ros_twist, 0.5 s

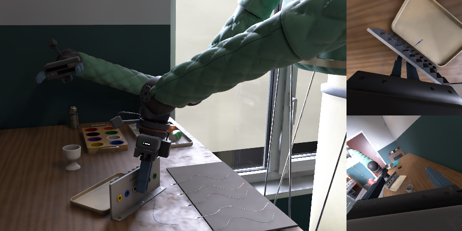R 859 -305 244, 38 92 -7, 89 -38 -23, 110. L 779 142 48, 24 6 -97, -56 -81 -19, 14. Camera 1098 892 431, -45 -85 -26, -88 47 1

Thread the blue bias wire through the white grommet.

right_twist: {linear: {x: -0.001, y: 0.002, z: 0.001}, angular: {x: 0.00, y: 0.00, z: 0.00}}
right_gripper: {position: 0.110}
left_twist: {linear: {x: 0.002, y: 0.011, z: -0.006}, angular: {x: -0.02, y: -0.02, z: -0.24}}
left_gripper: {position: 0.036}
